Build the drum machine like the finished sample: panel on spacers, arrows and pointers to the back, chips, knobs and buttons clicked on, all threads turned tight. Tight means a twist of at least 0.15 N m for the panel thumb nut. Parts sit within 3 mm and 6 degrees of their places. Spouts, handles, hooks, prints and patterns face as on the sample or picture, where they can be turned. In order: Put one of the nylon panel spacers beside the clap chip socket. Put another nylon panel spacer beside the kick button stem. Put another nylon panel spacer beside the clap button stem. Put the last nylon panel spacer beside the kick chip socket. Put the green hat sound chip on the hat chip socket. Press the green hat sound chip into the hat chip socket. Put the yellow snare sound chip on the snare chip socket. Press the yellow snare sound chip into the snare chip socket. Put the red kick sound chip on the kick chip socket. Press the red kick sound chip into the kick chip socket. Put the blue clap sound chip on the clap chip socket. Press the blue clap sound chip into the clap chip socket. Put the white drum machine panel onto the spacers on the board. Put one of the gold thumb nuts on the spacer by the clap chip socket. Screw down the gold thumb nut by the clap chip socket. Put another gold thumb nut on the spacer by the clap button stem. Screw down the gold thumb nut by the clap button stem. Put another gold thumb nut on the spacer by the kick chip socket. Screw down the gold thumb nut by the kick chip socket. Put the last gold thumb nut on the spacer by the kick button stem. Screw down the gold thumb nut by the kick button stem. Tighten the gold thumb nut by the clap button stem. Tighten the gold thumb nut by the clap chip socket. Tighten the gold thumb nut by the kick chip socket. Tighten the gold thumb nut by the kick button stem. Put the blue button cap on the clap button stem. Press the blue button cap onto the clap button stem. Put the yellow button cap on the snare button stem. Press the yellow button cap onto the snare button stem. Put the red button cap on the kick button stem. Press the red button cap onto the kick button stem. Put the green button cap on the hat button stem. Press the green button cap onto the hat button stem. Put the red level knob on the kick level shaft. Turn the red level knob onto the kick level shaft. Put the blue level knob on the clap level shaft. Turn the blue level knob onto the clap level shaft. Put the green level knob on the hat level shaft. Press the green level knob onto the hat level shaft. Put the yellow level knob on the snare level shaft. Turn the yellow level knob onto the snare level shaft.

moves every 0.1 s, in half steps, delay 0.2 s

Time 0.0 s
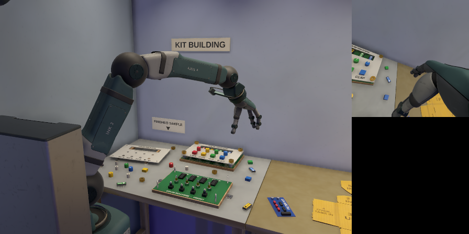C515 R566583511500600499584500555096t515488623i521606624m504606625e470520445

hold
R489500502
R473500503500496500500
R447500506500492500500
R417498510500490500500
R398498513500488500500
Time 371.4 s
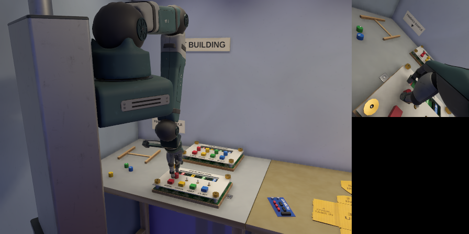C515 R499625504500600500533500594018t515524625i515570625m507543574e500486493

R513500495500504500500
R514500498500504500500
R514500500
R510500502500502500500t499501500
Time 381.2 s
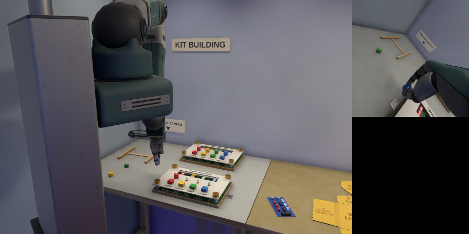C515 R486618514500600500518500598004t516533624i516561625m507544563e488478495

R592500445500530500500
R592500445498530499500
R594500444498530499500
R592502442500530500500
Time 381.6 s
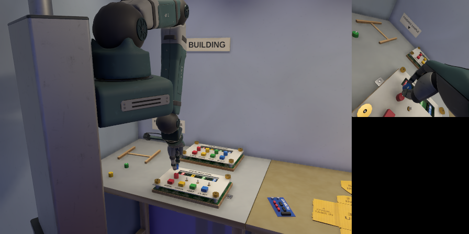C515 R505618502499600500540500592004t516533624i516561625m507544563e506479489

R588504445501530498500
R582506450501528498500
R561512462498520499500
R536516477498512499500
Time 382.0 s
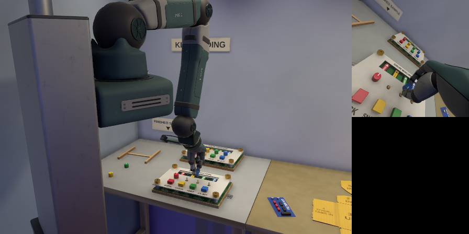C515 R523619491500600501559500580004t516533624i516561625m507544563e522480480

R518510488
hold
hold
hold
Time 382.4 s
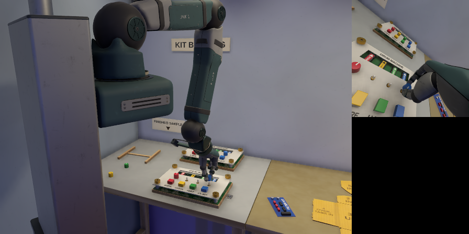C515 R530621487500600500565500576004t516533624i516561625m507544563e527482477

hold
R500506500
R500512497
R501512498
R503508500
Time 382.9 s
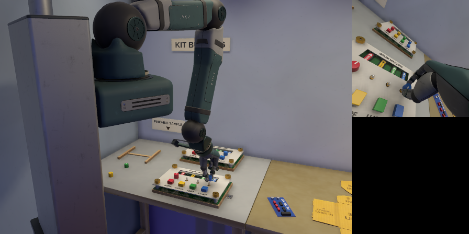C515 R530622487500600500565500576004t516533624i516561625m507544563e527484477

R502508501
R500508500
R498508499
R500506500
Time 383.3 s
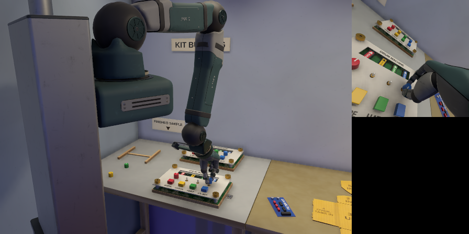C515 R531624487500600500565500576004t516533624i516561625m507544563e527486477

R500504500
hold
hold
hold
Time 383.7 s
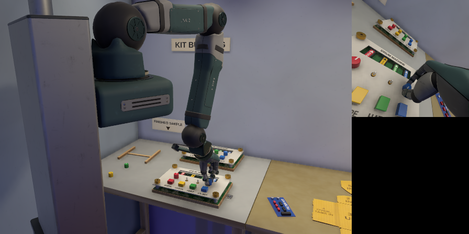C515 R530625487500600500565500576004t516533624i516561625m507544563e527487477

hold
Rt500506498i501494498m500501500
Rt500499500i500499500m500500499
Rt500498500i500502500m500499500
Rt500496500i500504500m500499500
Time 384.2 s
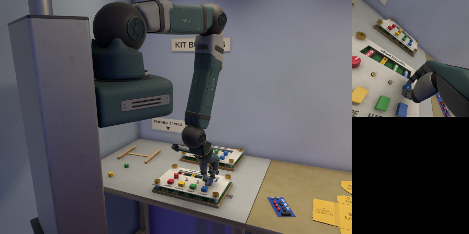C515 R530625487500600500565500576006t515532624i516562625m507544563e527487477

Rt500493500i500507500m500500502
Rt500493500m500500506
Rm499501507
Rm499500506
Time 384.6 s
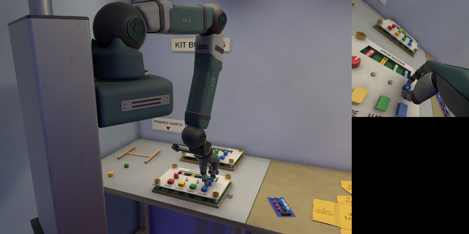C515 R530625487500600500565500576015t515526624i516568625m507544565e527487477

Rm500500506
Ri499500500m500500502
R504498498500502500500i499500500m500500502
R512496496500504500500m500500502
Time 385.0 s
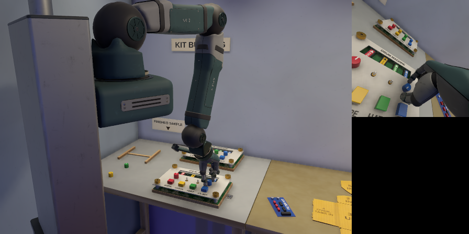C515 R530625487500600500565500576018t515524624i516569625m506543572e527487477

R520496497500506500500m500500502
R521498498500506500500
R516498499
hold
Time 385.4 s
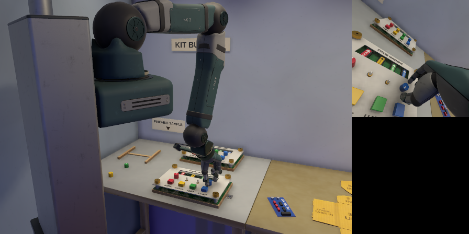C515 R533625486500600500568500574018t515524624i515570625m506543574e529486475

R502500501
R500500507
R497500508500498500500
R494500505
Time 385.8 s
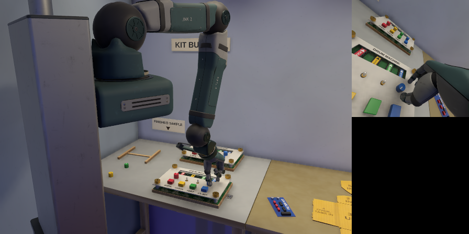C515 R535625486500600500568500573018t515524624i515570625m506543574e529485475

R490500503500496500500
R488500504
R489500505500496500500t500501501
R490500508
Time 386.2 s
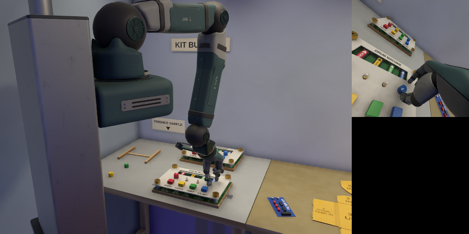C515 R533625487500600500567500575019t515523624i515570625m506543574e528485476

R491500509500496500500
R493500510
R495500511500498500500t500502500
R496500512500498500500
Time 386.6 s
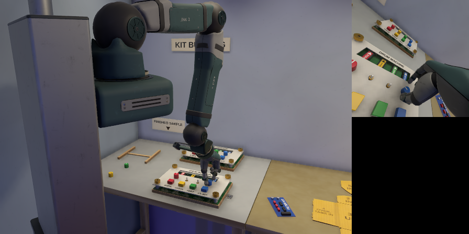C515 R531625489500600500565500576019t515523625i515570625m506543574e526485478

R499500509500498500500t500502499
R499500504
R496500502t500503499
R493500500500498500500
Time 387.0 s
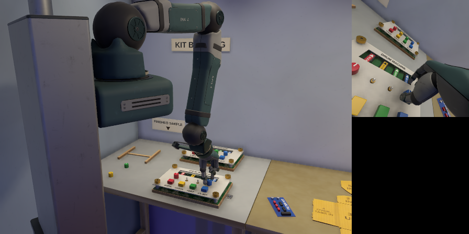C515 R530625491500600500564500577019t515523625i515570625m506543574e525485478

R496500492500500500500
R505500476500506500500t499500500
R508500474500506500500t500499500
R505500486
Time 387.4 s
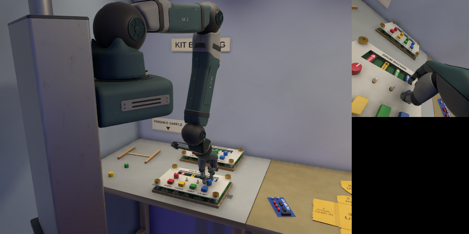C515 R530625489500600500565500576016t515525624i515570625m506543574e526485478

R502500497t500499500
hold
hold
hold
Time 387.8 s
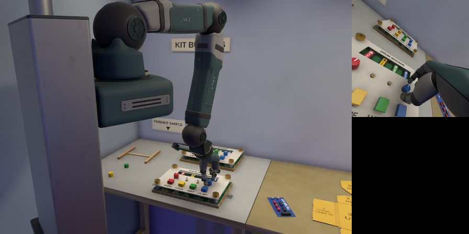C515 R531625487500600500565500576017t515524624i515570625m506543574e527486477

R500500503
hold
R500500503
hold
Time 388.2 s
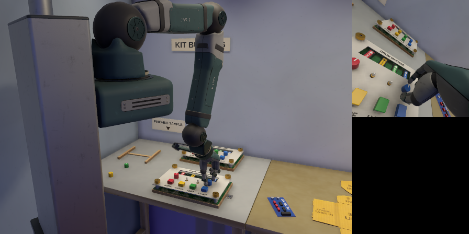C515 R531625487500600500565500576017t515524624i515570625m506543574e527486477

R503500502
R505500506
R507500505
R506498499500502500500
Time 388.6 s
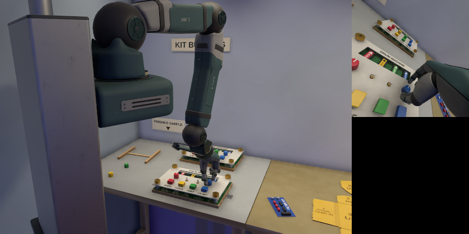C515 R531625488500600500565500576018t515524624i515570625m506543574e527486477

hold
R501500498
R497502498
R495500494
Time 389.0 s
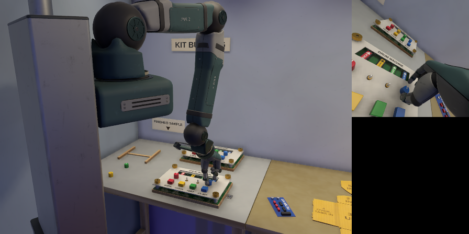C515 R532625488500600500566500575019t515523624i515570625m506543574e527485477

R495500494
R495500497
R496500499
hold
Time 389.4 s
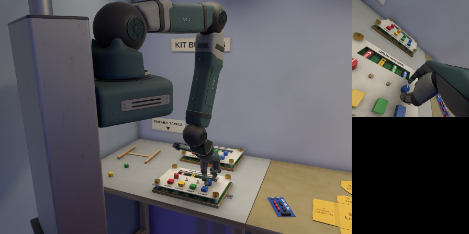C515 R531625487500600500566500575018t515524624i515570625m506543574e527486477

hold
hold
hold
R500486500
R503474502
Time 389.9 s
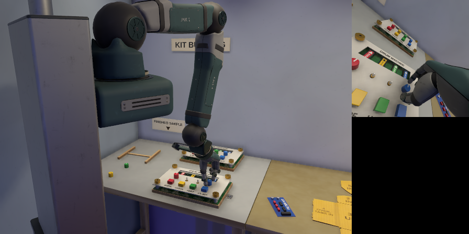C515 R531624487500600500566500575018t515524624i515570625m506543574e527486477

R516480516
R528494527
R522506521
R509512509
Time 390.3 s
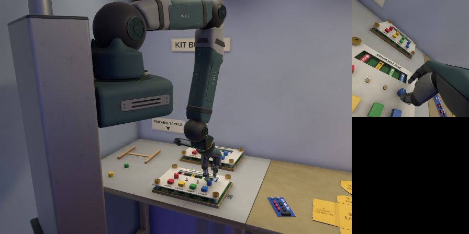C515 R534621490500600500566500575018t515524624i515570625m506543574e527481476

R500512500
R498516499
hold
Rt501500501
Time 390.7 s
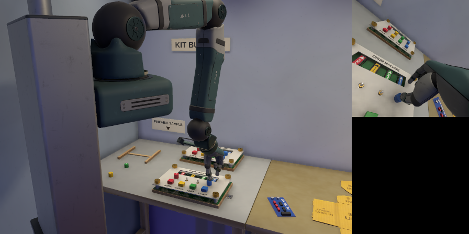C515 R535622491499600500566501575018t514524624i515570625m506543574e527482476

R501514498
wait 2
R501500498t501495501i500505500
R496484502t502494501
R475468514501492498500t501494500
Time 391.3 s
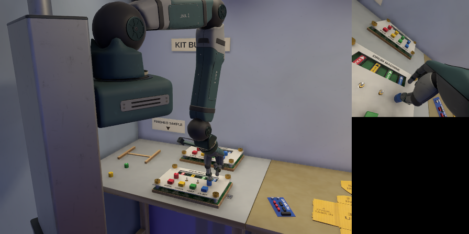C515 R535622491499600499566501575018t515524624i515570625m506543574e527481476

R450462526501484498500t500498500
R428476540501476498500
R414492549500472500500
R409500553500470500500
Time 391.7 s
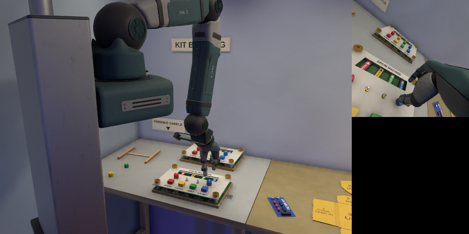C515 R528616495500600500560500580026t516518625i515575625m506544574e519475481

R407500552502470501500
R405500551502472501500
R404500552502472501500
R406500554500470500500
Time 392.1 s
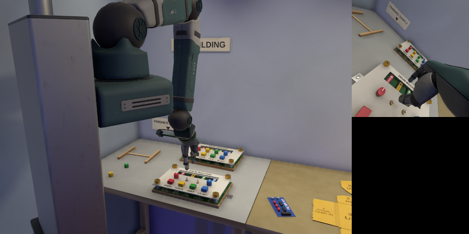C515 R506615507500600500538500593026t516518625i515575625m506544574e503475490

R406500554500472500500
R404498552499474502500
R405498551500474500500
R405500551502474501500
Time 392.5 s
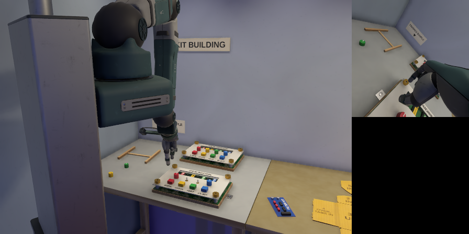C515 R487615519500600500518500598026t516518625i515575625m506544574e486475495

R405500551502476501500
R405500551500478500500
R405500551500478500500
R405502551500480500500
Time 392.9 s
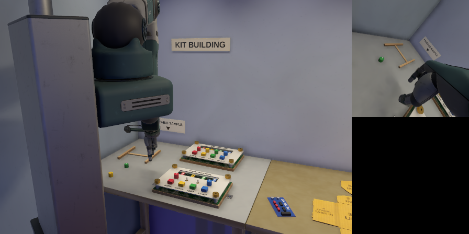C515 R467615530500600500499500600026t516518625i515575625m506544574e471475496

R409510549502482501500
R425534540502486501500
R443558528500490500500
R467556516500494500500
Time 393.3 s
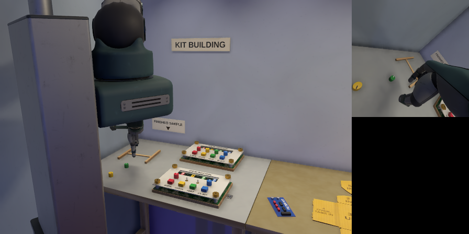C515 R450617539500600500486500599026t516518625i515575625m506544574e459480496

R487540505
R497520500
R498506499
hold
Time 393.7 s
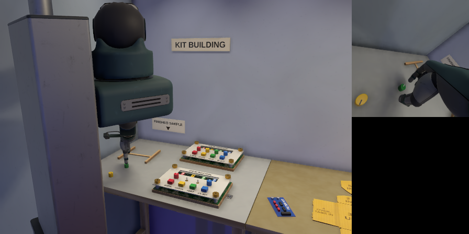C515 R444628542500600500482500598026t516518625i515575625m506544574e456489497

hold
R501500498
hold
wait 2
R498504506500500500500t499507499i500495500
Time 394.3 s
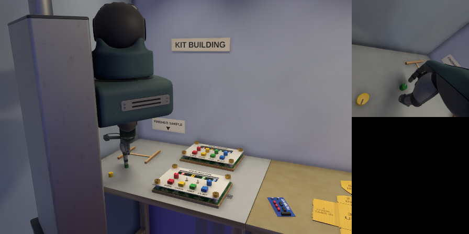C515 R444628542500600500482500598026t516518625i515575625m506544574e456489497

R498510513
R498520513t500506500i500495500
R498524510t500504500i500495500
R498524506t500504500i500495500
R499518502t500504500i500495500
